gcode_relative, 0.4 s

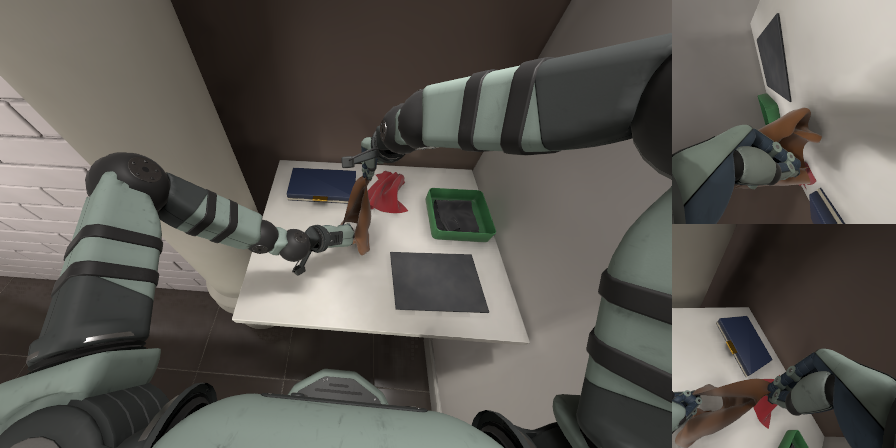R 557 -32 269, 0 0 -100, 97 24 0, 0, tips 12 34 105, 20 40 105, 5 41 105, -8 36 47. L 528 21 74, 77 -1 -64, 2 100 0, 0, tips 13 -36 105, 20 -40 105, 5 -39 106, -8 -35 48. Base. Head 5 54. Camera 128 7 671, 58 5 -81, 8 -100 0

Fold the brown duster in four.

T2 G91 G1 X-1.3 Y3.6 Z1.8 A0.0 B0.3 C0.0 S0.0
